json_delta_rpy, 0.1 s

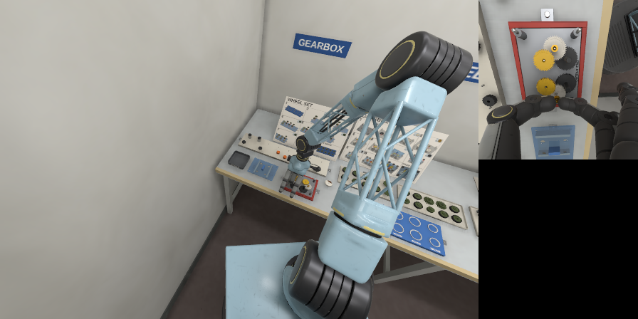R 581 -132 41, -3 3 -100, -84 55 4, 3, tips 0 -16 158, 30 111 168, 0 10 160, -30 110 168. Base. Camera 16 199 931, 63 -3 -78, -5 -100 0

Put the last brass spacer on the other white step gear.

{"arm": {"position": {"x": 0.0, "y": -0.1, "z": -2.0}, "grip": 0.00}}
